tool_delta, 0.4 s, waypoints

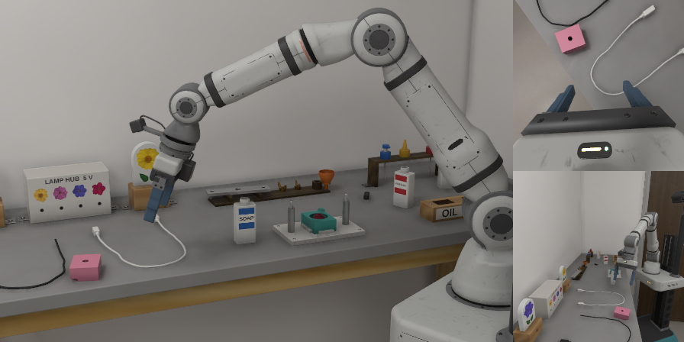R -200 491 1476, -32 94 5, 14 -1 99, 92. Base. Camera 613, 0 27 96, 100 1 0

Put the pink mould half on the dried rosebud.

R583424581510503471500 B500500500
